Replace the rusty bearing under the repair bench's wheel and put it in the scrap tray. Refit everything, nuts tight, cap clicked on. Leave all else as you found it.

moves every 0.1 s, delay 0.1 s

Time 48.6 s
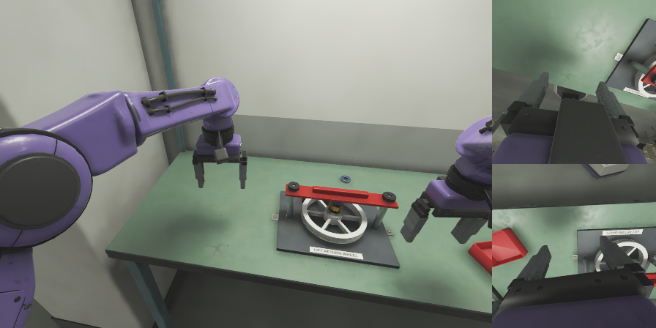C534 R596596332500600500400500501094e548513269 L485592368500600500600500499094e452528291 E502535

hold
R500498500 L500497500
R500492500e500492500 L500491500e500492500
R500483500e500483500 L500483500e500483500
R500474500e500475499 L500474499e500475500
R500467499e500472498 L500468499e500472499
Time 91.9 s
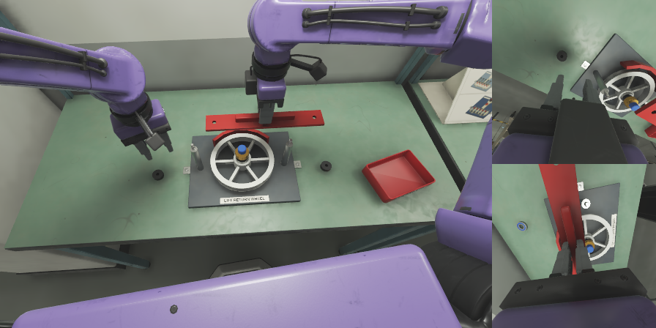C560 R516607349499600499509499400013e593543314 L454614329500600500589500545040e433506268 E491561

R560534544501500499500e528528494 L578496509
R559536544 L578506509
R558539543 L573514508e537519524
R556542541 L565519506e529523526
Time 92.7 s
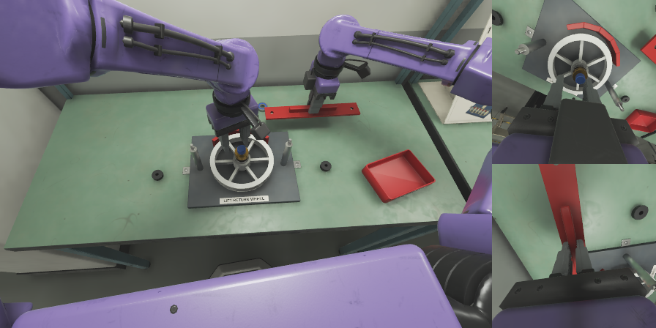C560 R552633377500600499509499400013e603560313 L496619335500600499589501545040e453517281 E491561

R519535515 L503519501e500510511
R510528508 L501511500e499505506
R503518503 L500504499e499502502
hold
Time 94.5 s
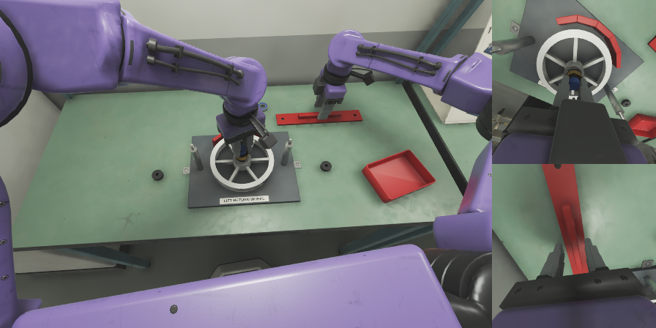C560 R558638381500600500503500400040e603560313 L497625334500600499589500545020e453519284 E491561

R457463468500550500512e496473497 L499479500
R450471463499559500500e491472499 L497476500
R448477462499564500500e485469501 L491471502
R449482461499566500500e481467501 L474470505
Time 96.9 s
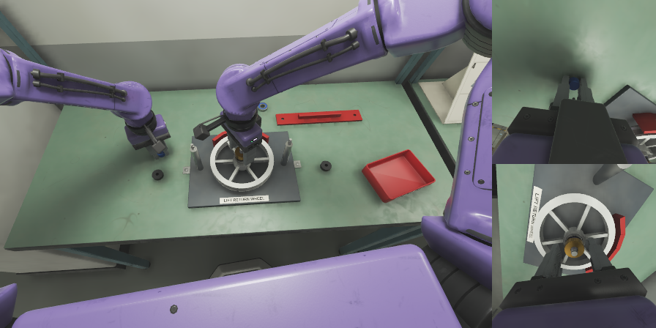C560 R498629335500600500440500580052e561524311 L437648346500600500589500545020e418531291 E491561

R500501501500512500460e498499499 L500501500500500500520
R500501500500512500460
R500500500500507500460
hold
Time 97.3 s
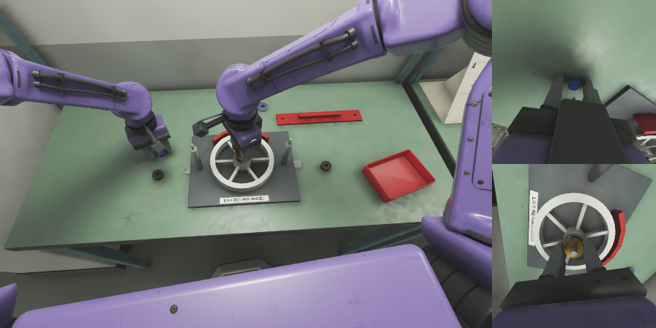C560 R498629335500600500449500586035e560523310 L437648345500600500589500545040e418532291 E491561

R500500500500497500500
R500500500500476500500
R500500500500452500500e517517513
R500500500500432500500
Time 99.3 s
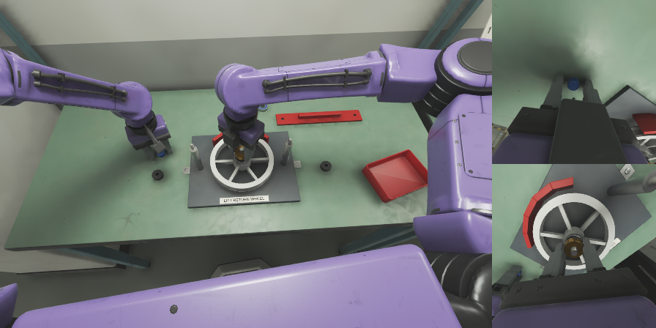C560 R498628335500600500592500462035e580561324 L437648346500600500589500545040e418532291 E491561

R500500500500421500500e505525501
R500500500500421500500
R500500500500421500500e502526501 Le500500501
R500500500500422500500
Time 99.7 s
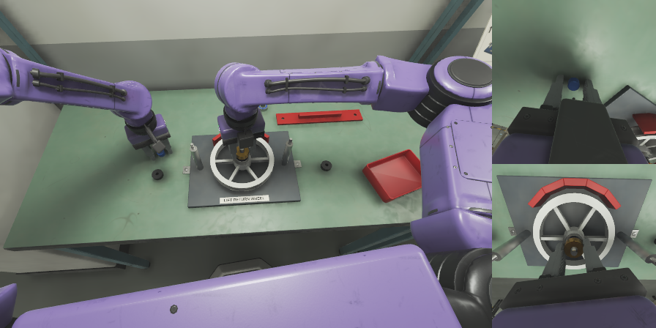C560 R498628335500600500592500539035e581566325 L437647346500600500589500545040e418531291 E491561

R500500500500426500515e502525499
R500500500500446500500
hold
R500501499
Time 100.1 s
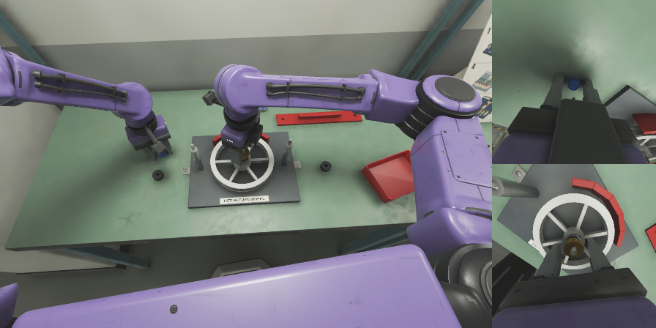C560 R498629335500600500538500593050e581575325 L437649345500600500589500545040e418532291 E491561

R499500499500501500500
R499500499500524500500
R500500500500549500500e500484501
R500500500500568500500
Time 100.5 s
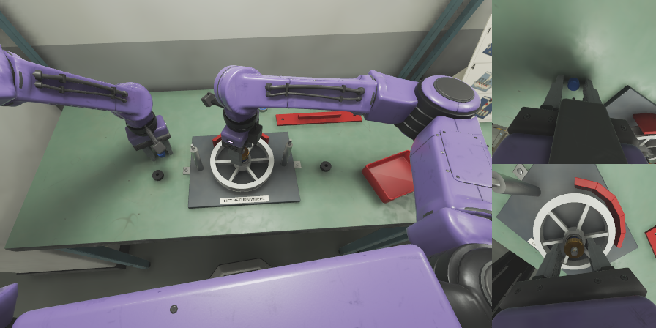C560 R497629335500600500548500588050e581575325 L437649346500600500589500545040e418532291 E491561

R500500500500576500500e501479500
R500499500500578500500
R500499500500578500500e500478499
R500500500500578500500 L500500500
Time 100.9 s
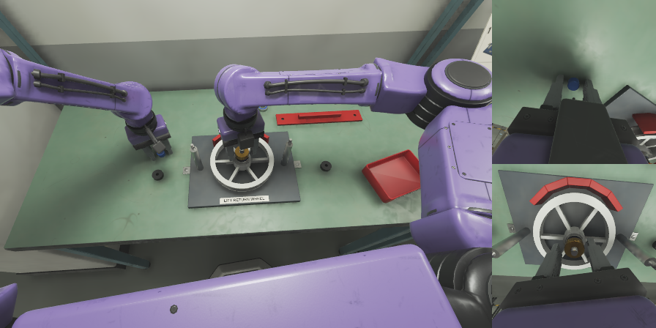C560 R498629335500600500599500511050e580565325 L437648346500600500589500545040e418532291 E491561

R500500500500578500500e498477498
R500500500500579500500e496478498
R500499500500579500500
R500499500500579500500e495477497
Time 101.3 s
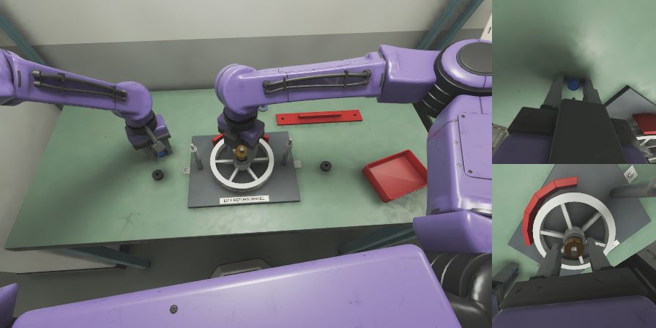C560 R498629335500600500578500437050e579559324 L437648346500600500589500545040e418532291 E491561

R500499500500579500500
R500500500500578500500e493477496
R500500500500578500500
R500500500500578500500e490475494
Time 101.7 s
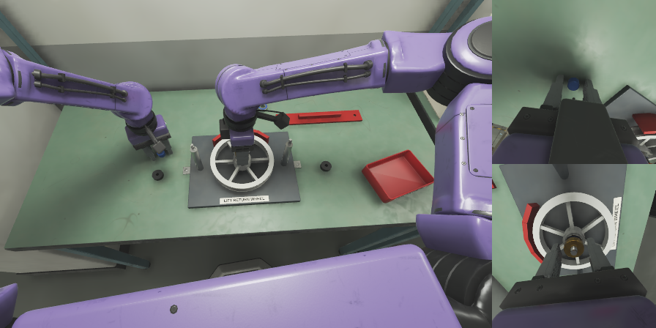C560 R497629335500600500489500401050e577549323 L437648346500600500589500545040e418532291 E491561

R500499500500579500500
R500499500500579500500e489472491
R500499500500579500500
R501500500500578500500e486474490
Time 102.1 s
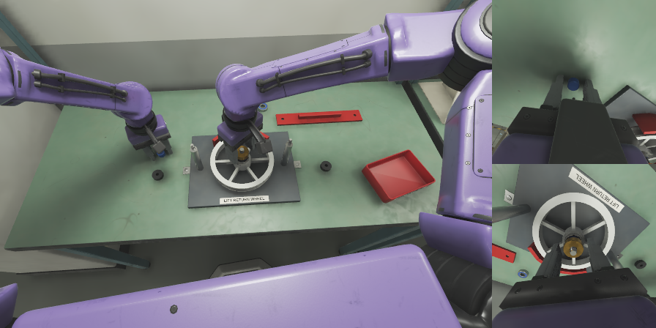C560 R497629335500600500415500447050e573540320 L437648346500600500589500545040e418532291 E491561

R500500500500578500500
R500500500500579501500e483473487
R500499500500579501500
R500499500500579500500e479473483
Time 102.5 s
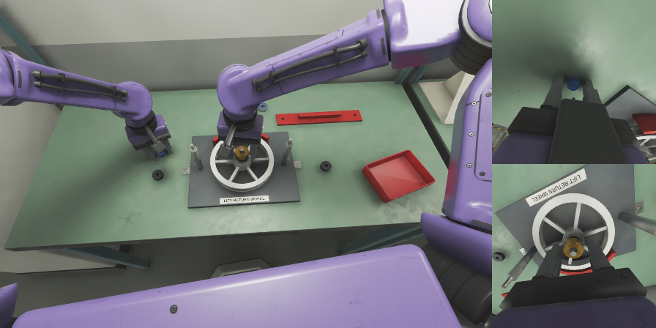C560 R497629335500600500403500523050e568533317 L437648346500600500589500545040e418532291 E491561

R500499500500574500460
R500500500500553500460
R500500501500529500460
R500500501500511500490
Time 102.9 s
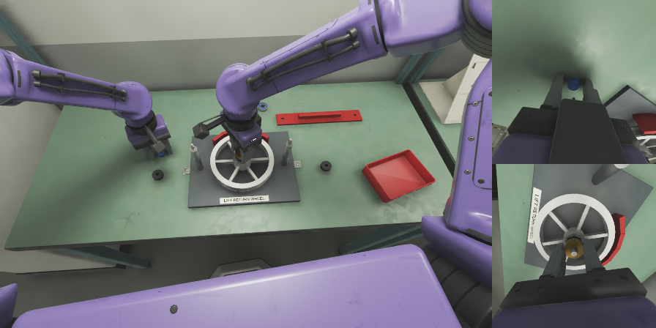C560 R498629335500600500447500585034e560524311 L437648346500600500589500545040e418532291 E491561

R501500501500499500490
R500500500500476500490e511509508
R500500500500451500500
R500500500500432500500e525525518
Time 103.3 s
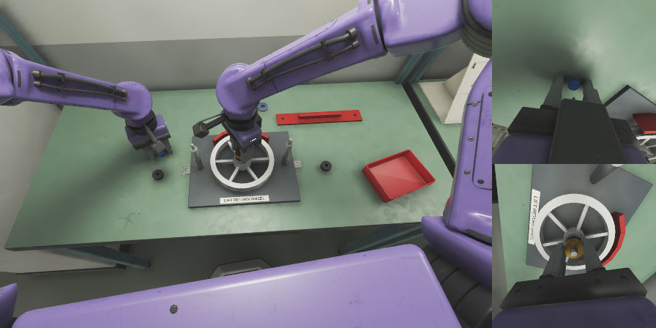C560 R498629335500600500439500579034e561524311 L437648346500600500589500545040e418532291 E491561

R500500501500424500500
R500500501500422500500e524531517
R500500501500421500500
R500500501500421500500e520531513
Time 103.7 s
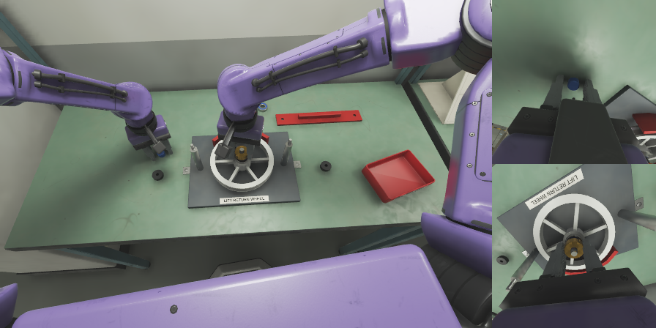C560 R498629335500600500400500495034e570535318 L437648346500600500589500545040e418532292 E491561

R500500501500421500500
R499500501500421500500e516530510
R499500501500421500500
R499500501500421500500e512531509
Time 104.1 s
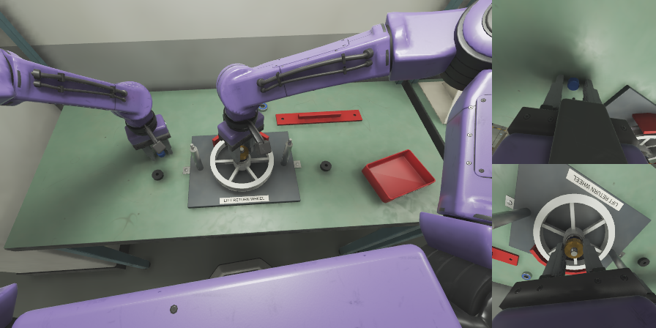C560 R498628335500600500442500419034e575544321 L437648346500600500589500545040e418532291 E491561

R499500501500421500500
R499500500500422500500e510527506
R499500500500422500500
R499500500500421500500e508526504
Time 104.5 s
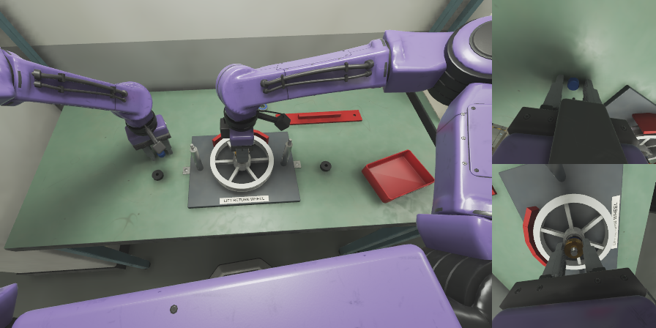C560 R498629335500600500527500404034e578553323 L437648346500600500589500545040e418532291 E491561

R499500500500421500500
R499500499500421500500e506527503
R499500499500421500500
R499500499500421500500e504526502
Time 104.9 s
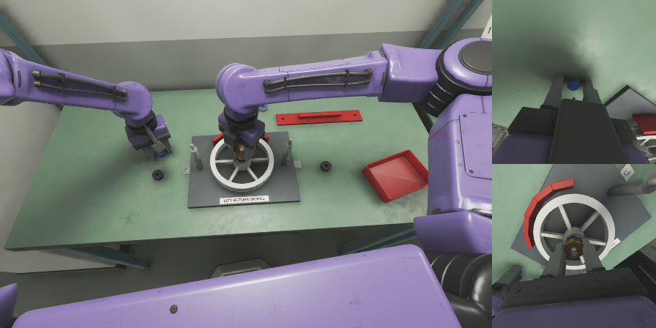C560 R498628335500600500592500462034e580561324 L437648346500600500589500545040e418532291 E491561

R499500499500421500500
R499500499500421500500e502526501 Le501500501
R500500499500421500500
R500500499500421500500e500525500
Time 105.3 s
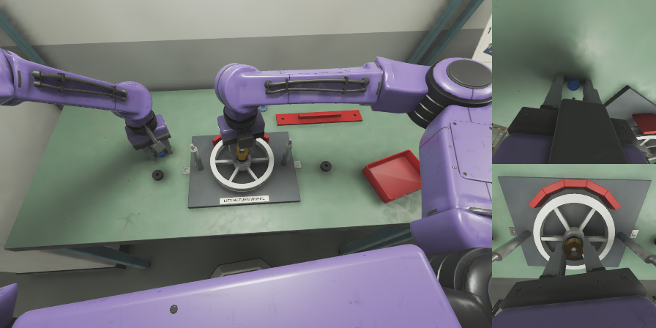C560 R498628335500600500587500549034e581569325 L437648345500600500589500545040e418532291 E491561

R500500499500426500500
R500500499500447500500
R501500499500470500500
hold
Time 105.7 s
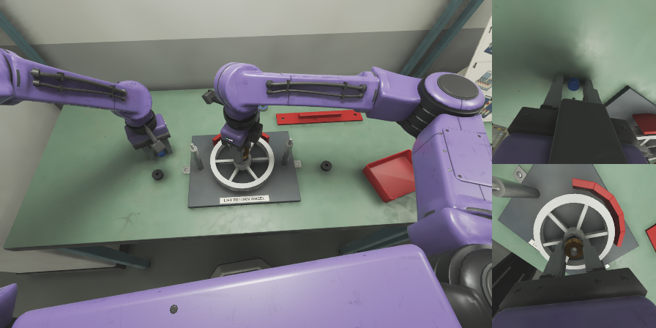C560 R498628335500600500538500592034e581574325 L437648346500600500589500545040e418531291 E491561

hold
hold
hold
R501500499500501500516
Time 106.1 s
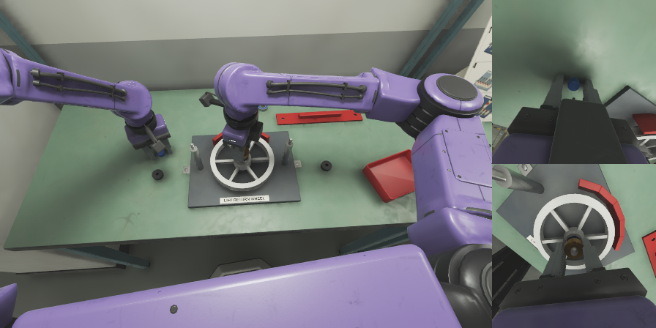C560 R498628335500600500535500594034e581574325 L437648346500600500589500545040e418531291 E491561

hold
hold
hold
R499500500500513500500e500499500
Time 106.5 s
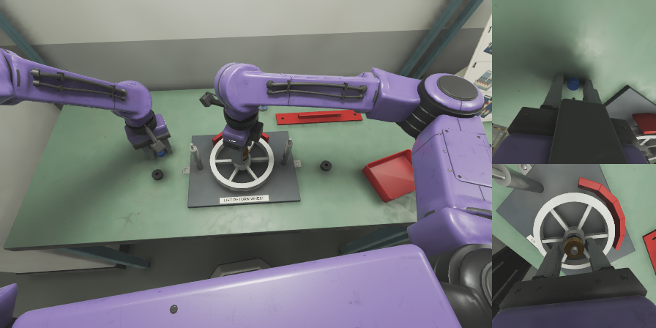C560 R498628335500600500536500593050e581574325 L437647346500600500589500545040e418531291 E491561

R500500500500537500500
R500500500500559500500e498485501
R500500500500573500500
R500500500500577500500e499479500
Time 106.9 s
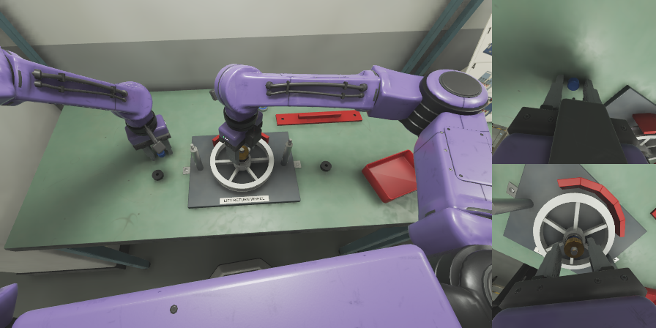C560 R498628335500600500578500562050e581570325 L437648346500600500589500545040e418532291 E491561

R500499500500578500500
R500500500500579500500e499478499
R500499500500579500500
R500500500500579500500e497477498
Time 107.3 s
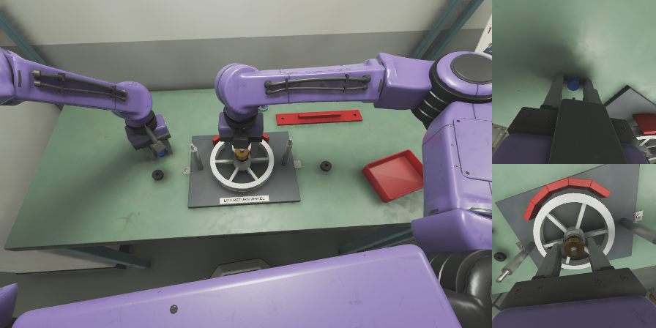C560 R498628335500600500597500477050e580562324 L437648346500600500589500545040e418532291 E491561

R500500500500578500500
R500500500500578500500e496477497
R500499500500579500500
R500499500499579500500e494477496
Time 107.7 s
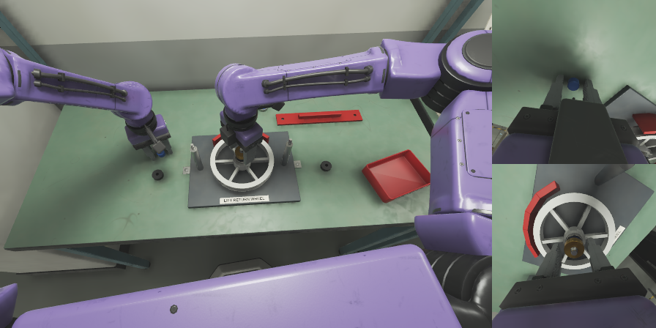C560 R498628335500600500543500410050e578554323 L437648346500600500589500545040e418532291 E491561

R500499500500579500500
R500500500500578500500e492477495
R500500500500578500500
R500500500500578500500e490475493
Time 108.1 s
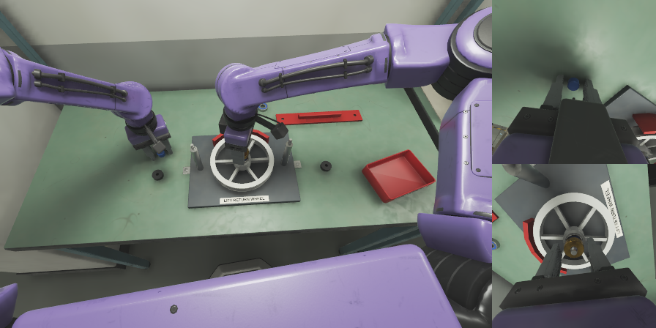C560 R498629335500600500456500410050e576546322 L437648346500600500589500545040e418532291 E491561

R500499500500579500500
R500499500500579500500e487473490
R500499500500579501500
R500500500500579501500e484473487
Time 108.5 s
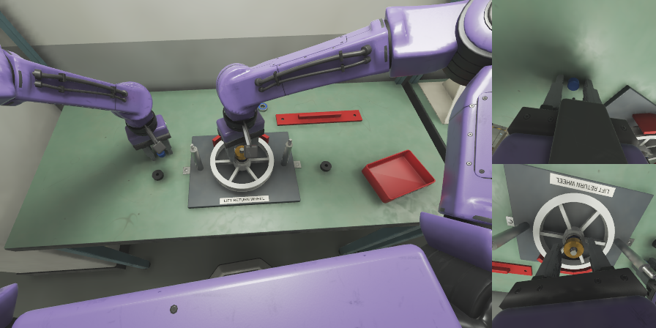C560 R498628335500600500402500479050e571537318 L437648346500600500589500545040e418532291 E491561

R500500500500578500500
R500500500500578500500e479473485
R500499500500578500500
R500499500500565500460e480479485
